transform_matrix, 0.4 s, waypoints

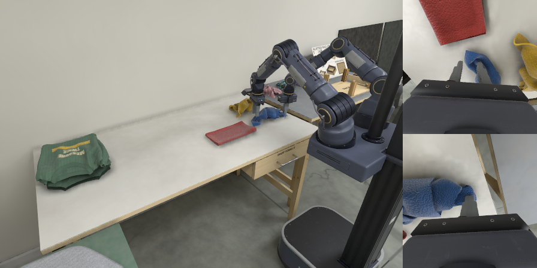R 565 -123 854, 1 3 -100, -34 -94 -3, 0. L 580 133 907, 0 0 -100, 94 -34 0, 34. Base. Camera -446 1163 1589, 74 -45 -50, -54 -84 -3
right matrix: 0.940 -0.340 0.005 0.565 -0.340 -0.940 0.028 -0.123 -0.005 -0.028 -1.000 0.854; gripper: 0.000
left matrix: 0.340 0.940 -0.004 0.580 0.940 -0.340 -0.004 0.133 -0.005 -0.002 -1.000 0.907; gripper: 0.034
base: 0.000 0.000 0.000

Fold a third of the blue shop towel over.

right matrix: 0.940 -0.340 -0.002 0.562 -0.340 -0.940 0.003 -0.126 -0.003 -0.002 -1.000 0.838; gripper: 0.004
